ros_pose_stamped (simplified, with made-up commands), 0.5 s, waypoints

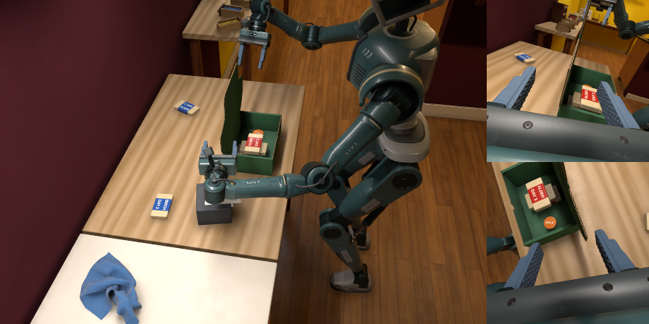R 518 -98 253, 11 58 -81, 98 -18 0, 70. L 549 307 199, 13 -99 -6, -99 -13 0, 82. Base. Camera 273 1329 1147, 14 -70 -70, -98 -17 -2
right_pose: {position: {x: 0.5178, y: -0.0980, z: 0.2528}, orientation: {x: -0.731, y: -0.607, z: -0.238, w: 0.200}}
right_gripper: {position: 0.0702}
left_pose: {position: {x: 0.5488, y: 0.3065, z: 0.1990}, orientation: {x: 0.549, y: -0.479, z: 0.515, w: 0.451}}
left_gripper: {position: 0.0824}
base: {forward: 0.0000, left: 0.0000, turn_left: 0.000}

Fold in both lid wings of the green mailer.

right_pose: {position: {x: 0.5454, y: -0.0970, z: 0.2441}, orientation: {x: -0.724, y: -0.618, z: -0.233, w: 0.198}}
left_pose: {position: {x: 0.5488, y: 0.3067, z: 0.1989}, orientation: {x: 0.549, y: -0.479, z: 0.515, w: 0.451}}
base: {forward: 0.0001, left: 0.0001, turn_left: 0.000}
